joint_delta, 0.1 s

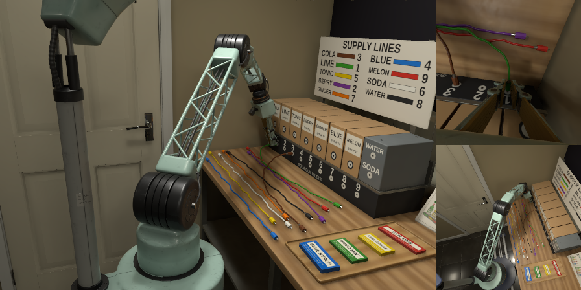R joints 38 52 65 -19 52 62, 800 -722 71, 0 -33 -94, 100 0 0, 15. Torso joints 24. Base. Camera -791 156 638, 89 -32 -32, -33 -94 2

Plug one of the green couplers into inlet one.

R503504492496501499485 B500500500
